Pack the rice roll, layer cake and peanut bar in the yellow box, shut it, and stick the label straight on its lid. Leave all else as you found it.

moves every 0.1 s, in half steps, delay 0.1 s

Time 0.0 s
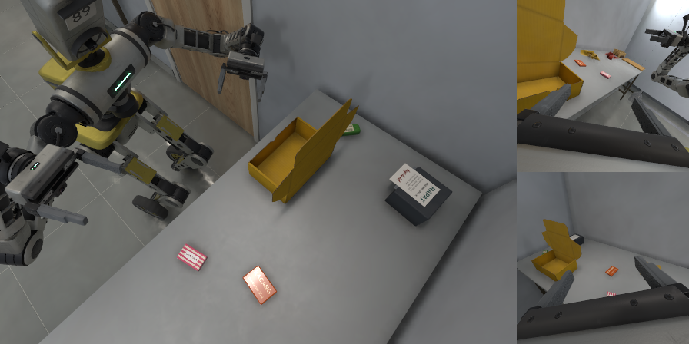C563 R427615299594526477484476404110e350663284 L484654391482518403402484515110e457687490

hold
R500494500 L500494500
R500482500e500480500 L500482500e500482500
R500464500e500466500 L500466500e500464500
R500452500e498452499 L500454500e500454500
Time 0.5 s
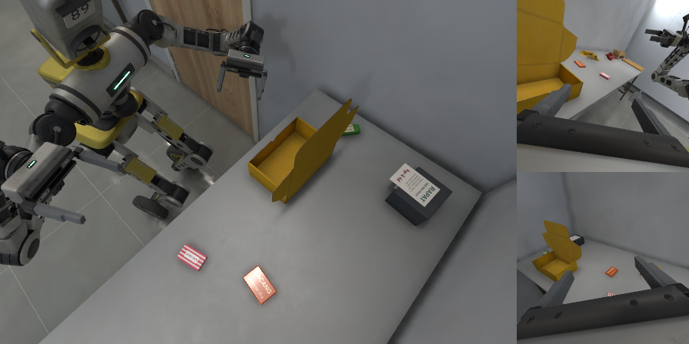C563 R427612299594526477484476404110e350660284 L484651391482518403402484515110e458686490

R500448500e494446498 L500448500e504452498
R500452500e496450500 L500450500e503454499
R500458500e500458500 L500458500e500458500
R500470500e508474503 L500470500e494464501
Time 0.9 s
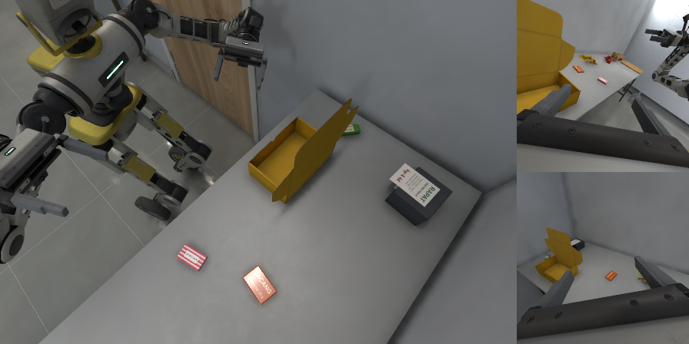C563 R427601299594526477484476404110e349649284 L484640391482518403402484515110e458675490

R500484500e511490502 L500484500e494478501
L500496500
hold
R500500500
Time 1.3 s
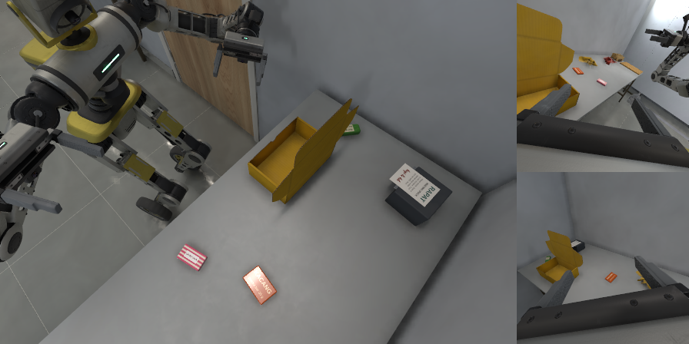C563 R427598299594526477484475404110e351646284 L484638391482518403402484515110e457670490

hold
hold
B501500493
B502500478
R498500499 L499500497 B504500462
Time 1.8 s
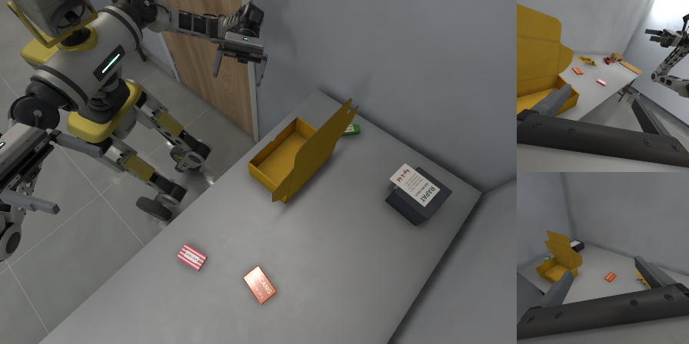C563 R426598298593526476482475405110e350646284 L484637390480518404403484517110e458670489

B505500449
R498500499 B506500439
B507499432
B508499431
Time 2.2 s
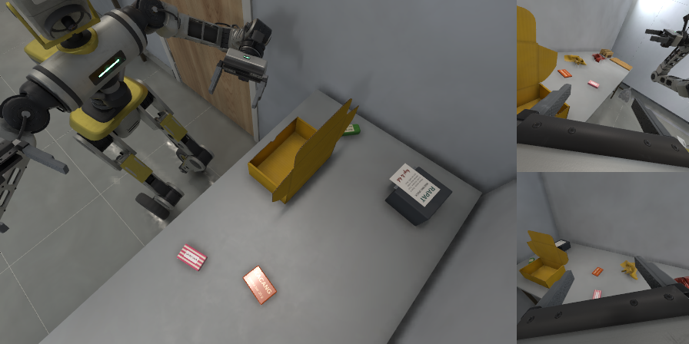C563 R408598290588526461467475409110e333646288 L480637371465518408407484532110e470670475

L499500497 B507500434
L500500500 B506500441
B505500451
B504500465
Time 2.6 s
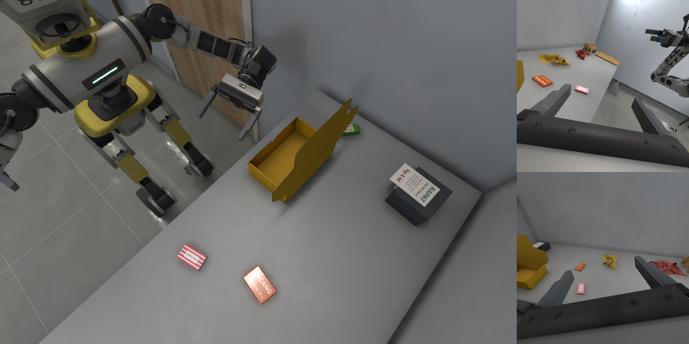C563 R387598283579526445450476417110e312646296 L473637349448518417415484550110e484670452

L502500501 B502500481
R502500501 B504500498
R503500499 L501500503 B516500514
B532500527
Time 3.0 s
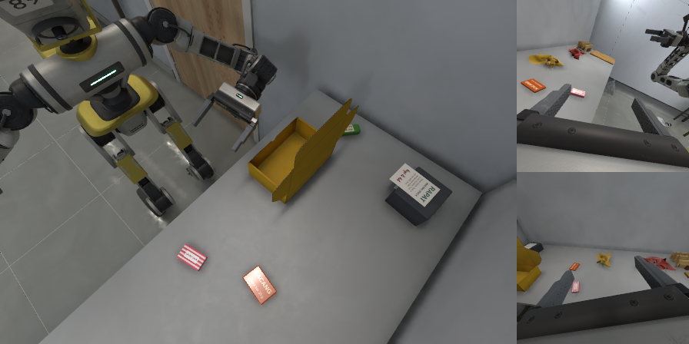C563 R383598282577526441447476419110e306646300 L472637344445518419417484553110e487670444

R508502495 L507504497 B545501535
B548502537
L502500501 B544502534
B532501525
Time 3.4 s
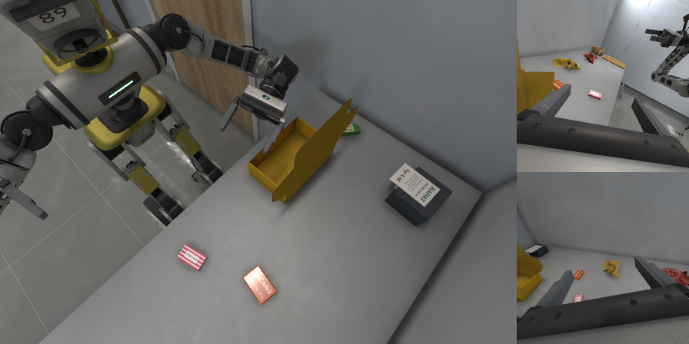C563 R410599270582526450455476414110e328646281 L492638341453518413412484544110e495670443

B515500512
R493498503 L494498501
hold
hold
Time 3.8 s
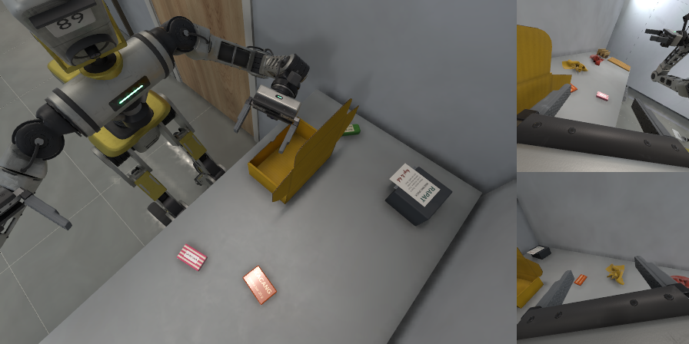C563 R418598267584526452458475413110e341646273 L498637340456518412410484541110e500670442

hold
hold
R512520493507498504495 L512508500507494500496
R526542486514498511486 L526520500513486501490
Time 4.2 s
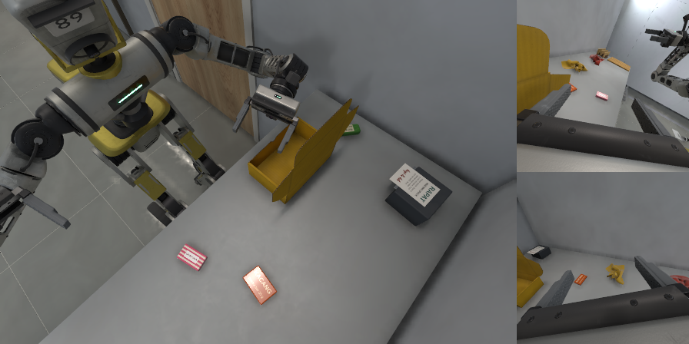C563 R418599267584526453458476412108e340646273 L498638341457519412410484541110e499670442

R539562480518496516500 L536528499521480501500
R543576480523496520488 L542534501525478502494
R544588483525498521500 L546536503527476503500
R543592489524498522487 L545536507527476503493
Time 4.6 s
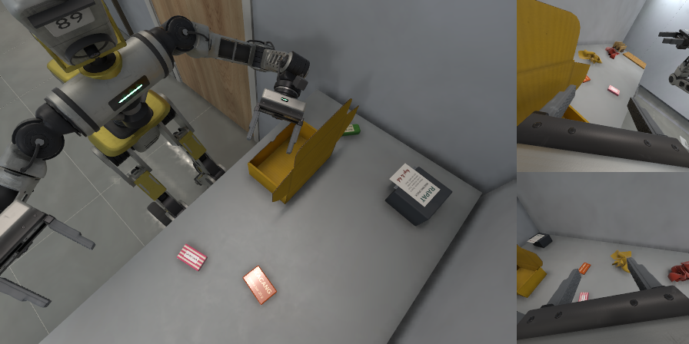C563 R427614262581544460463485408084e340646274 L506644340470533411406477524094e501666446

R538594496523498524500 L545534512528476501500
R535596505523500524490e516502494 L545534515528476501494
R531596515522502526500e530512491 L545534519526474500500
R527594524519504526500e540518490 L543534522526474500494
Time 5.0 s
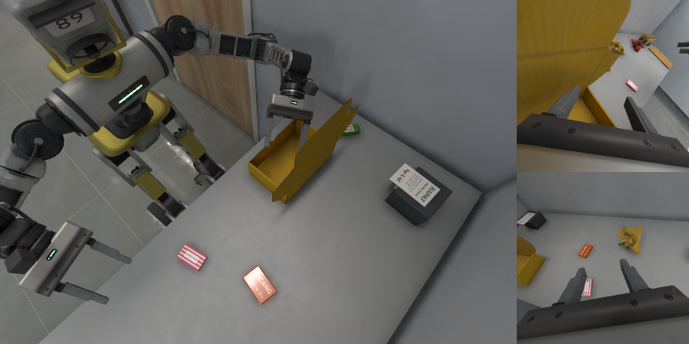C563 R435635262571564470465495406061e341646273 L516652343485551415404474501081e503661449

R523592534518508528500 L542532527528476501500
R522590543516510527500 L540532530527476503493
R524584548514510526500 L538530534527476503500
R523578550514512526500 L536528537528476501494
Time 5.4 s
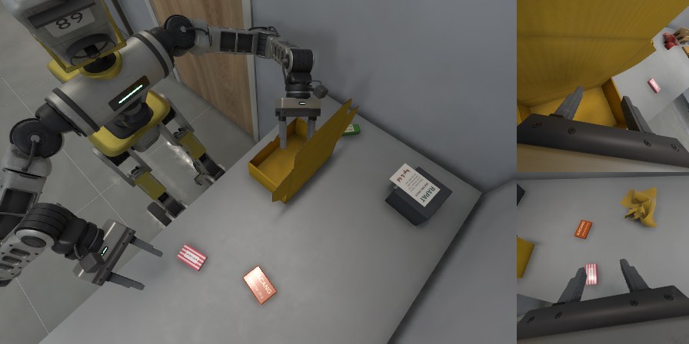C563 R441655270555580476460500408061e351651271 L525659349500567425406475478068e505656451

R517562540510510521500e552516497 L535526539528476501500
R513544527506506516500e535500497 L532524542528474501494
R506524513504504509500e517496496 L530522545528476501500
R502508504 L528520549528476501494
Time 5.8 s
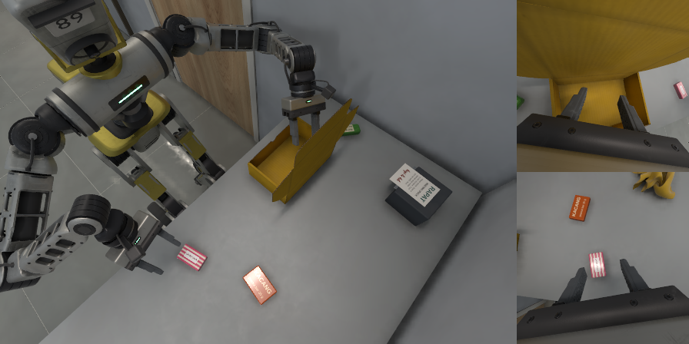C563 R444667278541589479455500411061e362655270 L532665358512581442412481456056e506652452

L525516549527476503500
L523514553527476503493
L522514554526476500500
L519512552526476500497
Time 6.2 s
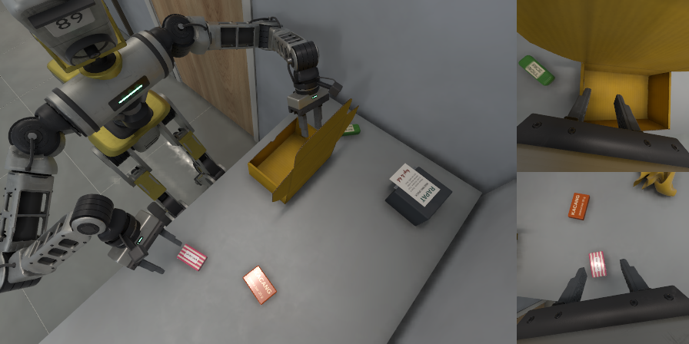C563 R445667278540589479454500411061e363654270 L538668369519591462422490438043e507649452

L515508543522480502500
L511506531516486501500
L505504518
L501502506503498499500
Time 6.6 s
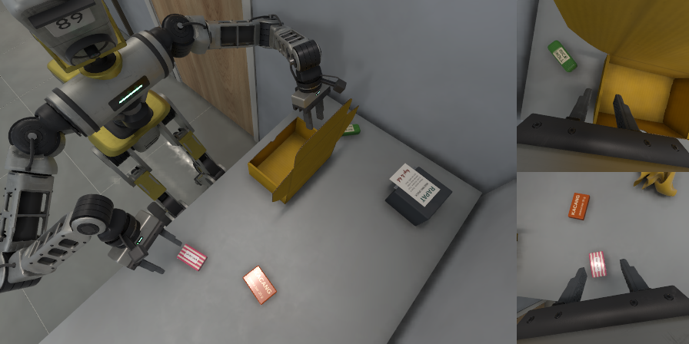C563 R445667278540589479454500411061e363654270 L541670378523595478431500427040e508647452

hold
hold
L500516500500500500493
L500534500500500500488
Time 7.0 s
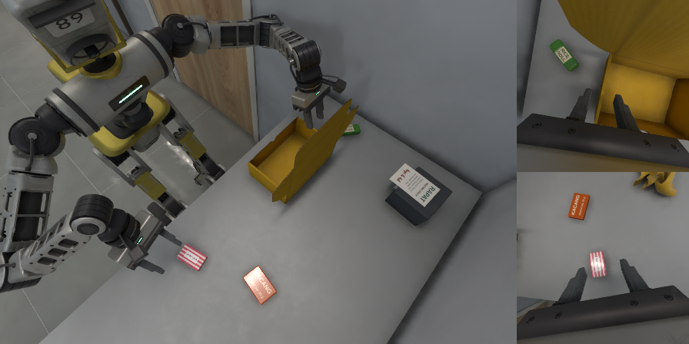C563 R445667278540589479454500411061e363654270 L541670378523595479432500427039e508647452

L500544500
L500544500
L500540500
L500532500
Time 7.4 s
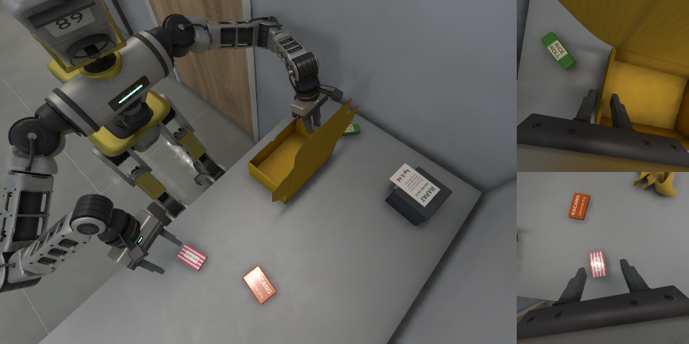C563 R445667278540589479454500411061e363654270 L541680378523595479432500427028e506649454

L500518500
L500506500500500500497
L500500500500500500497
L500500500500500500475
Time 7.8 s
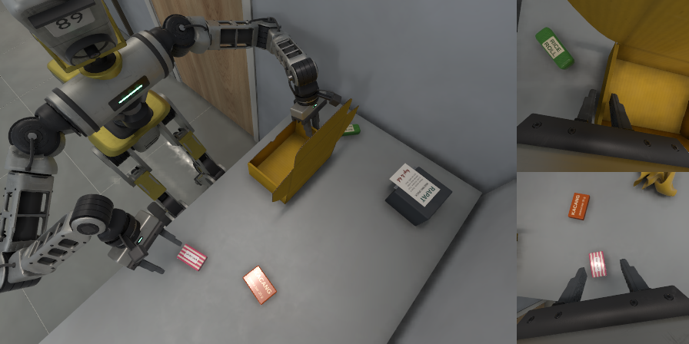C563 R445667278540589479454500411061e363654270 L541683378523595479432500427025e505650455

hold
hold
hold
L497500498
L483500489500498500500
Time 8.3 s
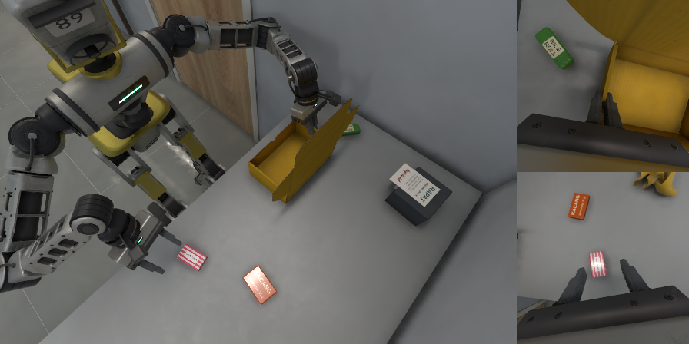C563 R445667278540589479454500411061e363654270 L541683378523595479432500427006e505650455

L466500478500494500500
L449500468500490500500
L438500460500488500500
L434500458500488500500
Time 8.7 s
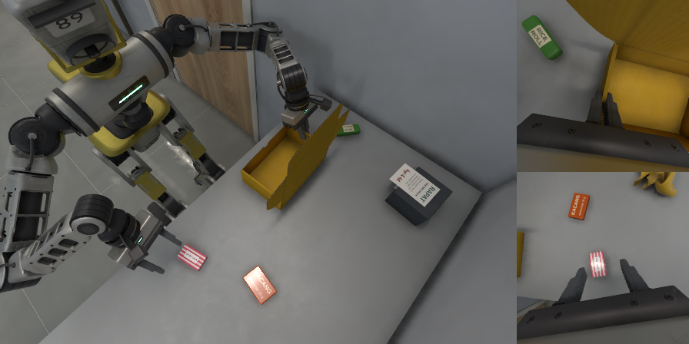C563 R445667278540589479454500411061e363654270 L533683373524595480436500423006e506652452

L439500458500490500500
L451500466499492502500
L465500477499494502500
L480500490
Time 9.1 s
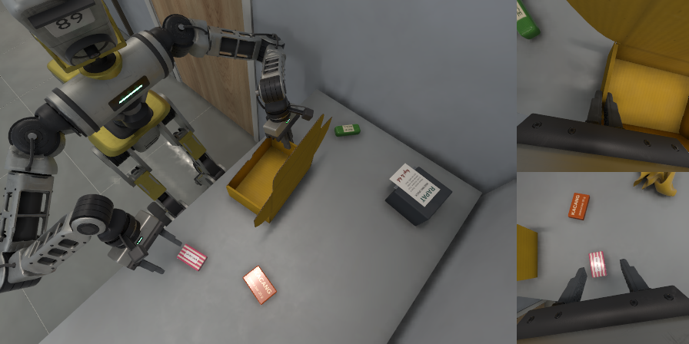C563 R445667278540589479454500411061e363654270 L521683365525595482442500419006e507656443

hold
hold
hold
L500500500500500500510
L500500500500500500508
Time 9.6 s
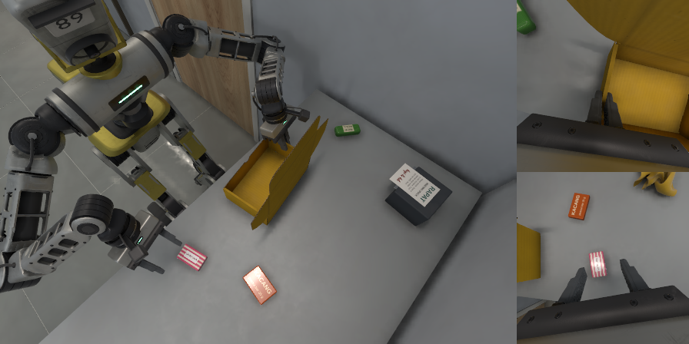C563 R445667278540589479454500411061e363654270 L519683364525595482442500418006e508657441

hold
hold
R503512507502502504500 L500486500500500500506
R509536515507504512500e517502499 L499460502e514464497
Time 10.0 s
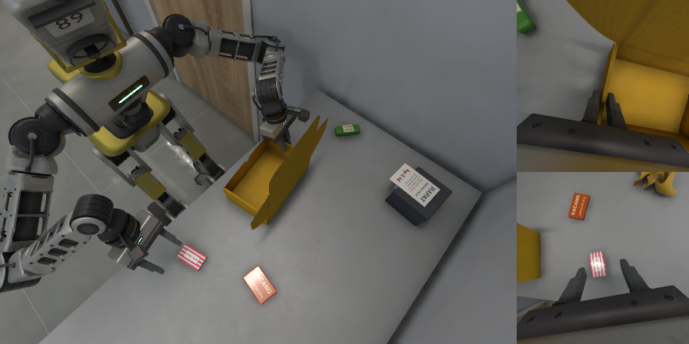C563 R445667278540589479454500411061e363654270 L519683364525595482442500418018e508657441

R515562521509504515500e523504501 L507446514500494500508e519440512
R518580523510506518500 L524446537500482500500e511440531
R517580518507504514500 L542460553500472500505e500460540
R513566506503502507500 L557478560500466500500e493476541
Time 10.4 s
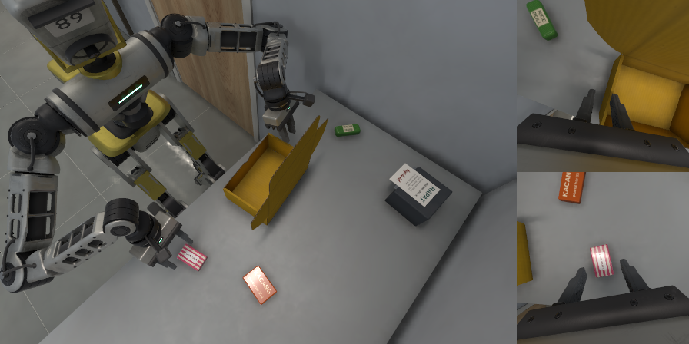C563 R448682282529594484451500413061e368657270 L523672369527595484450500414033e510647444

R507544500501500503500 L566492556501464498505e492486535
L578502550501464498500
L587508542501464498505
L593514536498464499500
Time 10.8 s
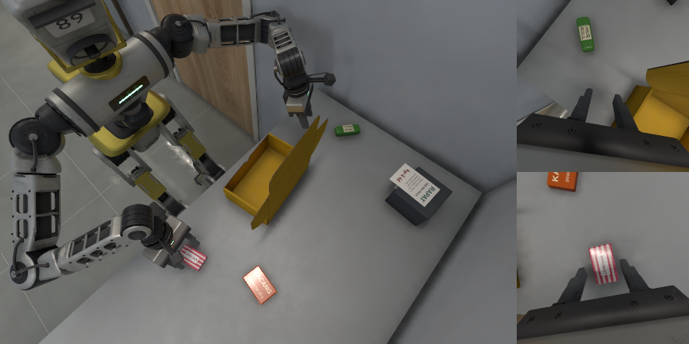C563 R449689283526595485450500413061e369661272 L538671381531595492475500403043e509643451

L597520526499466497505
L600526519501468498500
L595532511501472498503
L587542505499476497500
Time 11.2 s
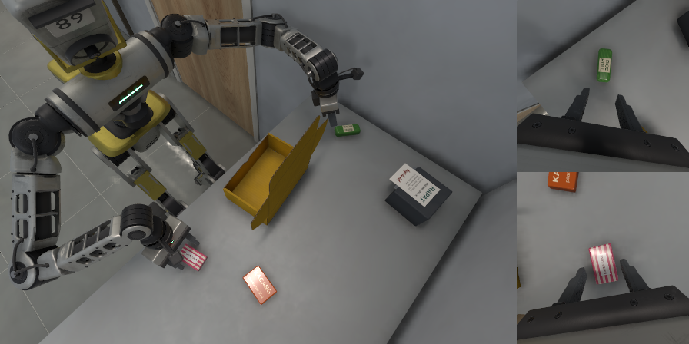C563 R449689283527595484450500413061e369661272 L559675386532595500500500400051e510644449

L567548503499484497500
L540550500501492498500
L517540499
L506520499
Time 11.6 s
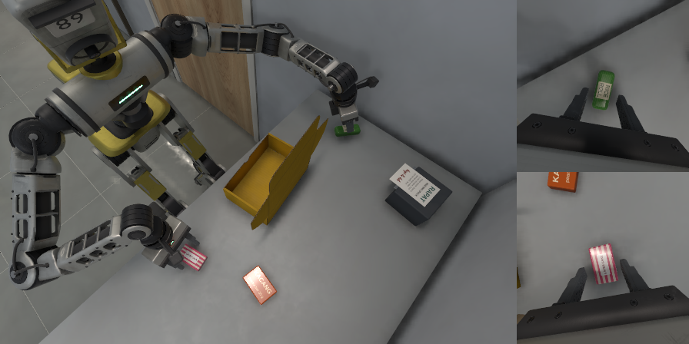C563 R449689283527595484450500413061e369661272 L572685387532595504511500401051e511646441

hold
hold
R500502500
hold
R501506498 L503510499
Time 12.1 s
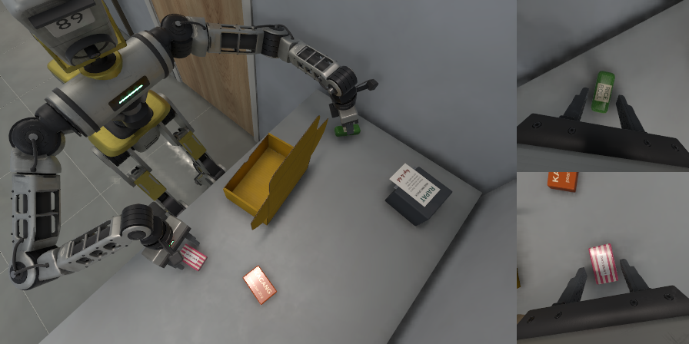C563 R449689283527595484450500413061e369661272 L572687387533594504510500401051e511647441

R505518496 L506526499
R505526496 L507536500
R505528496 L508536498
R502522497 L506528499
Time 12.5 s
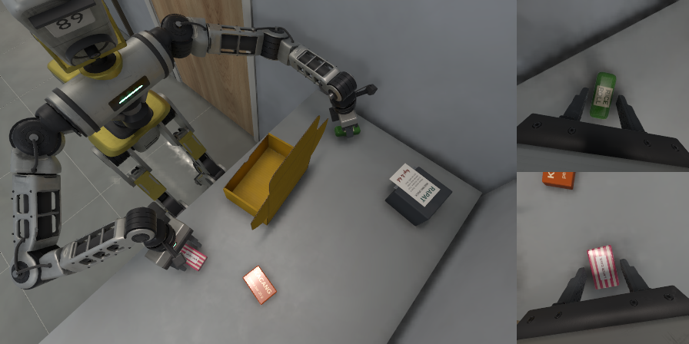C563 R450693282527595484450500413061e369662272 L573692387533594504510500401051e511649441

L503514499
hold
hold
R500500500500500500482 L500498500498500499482
hold
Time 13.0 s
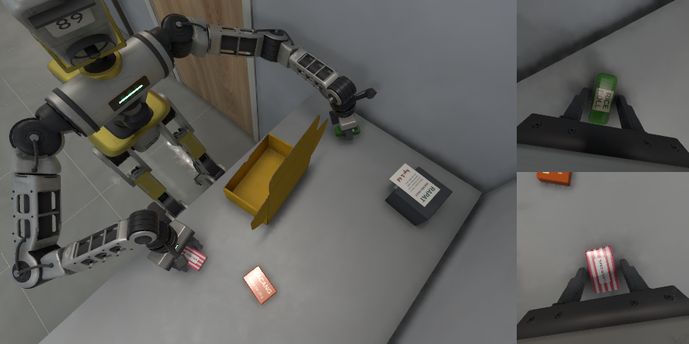C563 R450695282527595484450500413061e368663273 L574695387533594504510500401051e510650440

L500500500500500500500
R500500500500500500497
hold
L500500500500500500497
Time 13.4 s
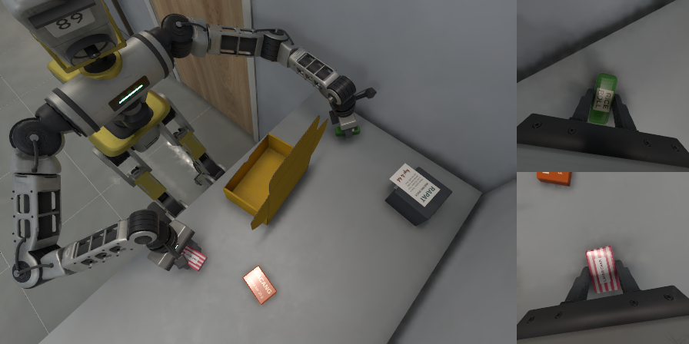C563 R450695282527595484450500413045e368663273 L574695387533594503510500401034e510650440

L500500500500500500496
L500500500500500500490
hold
L500500500500500500503
hold
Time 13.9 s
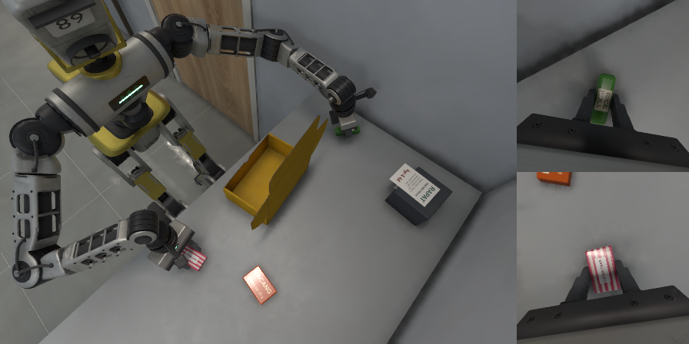C563 R450695282527595484450500413045e368663273 L574695387533594503510500401028e510650440

hold
R499472502 L498474499
R500444504 L493444500500502500500
R510422514500502500500 L472424506500508500500
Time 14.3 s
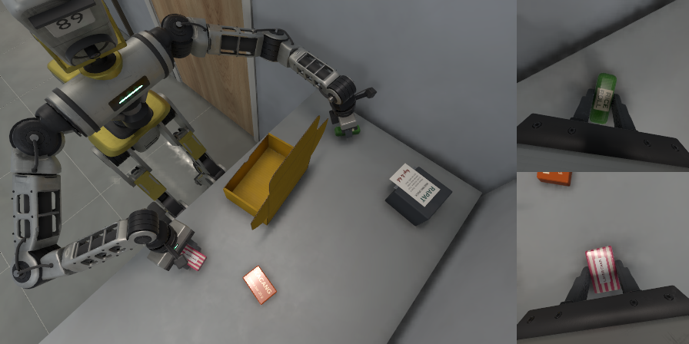C563 R450693282526595484450500413045e369662273 L574693386533594503510500401033e510649440

R524412525500504500500e556458483 L451422509500516500500
R540414542500506500500e574434481 L430432510500524500500
R552424552500508500500e584424487 L411448505500530500500
R557430555500508500500e585420497 L403460492502534501500
